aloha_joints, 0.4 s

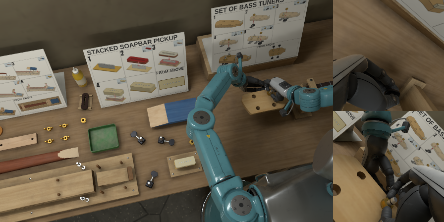R joints 93 37 -103 123 36 -71 86, 474 -83 153, 12 3 -99, 97 22 12, 7, tips 15 32 106, 19 62 109, 6 45 62. L joints 81 11 -95 55 129 -58 102, 520 -82 132, -25 -96 -12, -2 -12 99, 0, tips 15 -39 124, 23 -54 125, 6 -53 126. Torso joints 357. Base. Camera 57 444 1273, 36 -7 -93, -21 -98 0
[1.411, 0.189, -1.652, 0.961, 2.256, -1.016, 1.785, 0.00, 0.015, -0.039, 0.124, 0.023, -0.054, 0.125, 0.006, -0.053, 0.126, 1.629, 0.640, -1.799, 2.138, 0.634, -1.232, 1.506, 0.07, 0.015, 0.032, 0.106, 0.019, 0.062, 0.109, 0.006, 0.045, 0.062, 0.357, 0.000, 0.000, 0.000]

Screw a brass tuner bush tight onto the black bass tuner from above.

[1.411, 0.188, -1.653, 0.961, 2.256, -1.017, 1.787, 0.00, 0.016, -0.054, 0.118, 0.023, -0.048, 0.123, 0.005, -0.044, 0.121, 1.597, 0.575, -1.772, 2.127, 0.624, -1.422, 1.669, 0.00, 0.016, 0.033, 0.105, 0.019, 0.060, 0.108, 0.006, 0.045, 0.062, 0.357, 0.000, 0.000, 0.000]
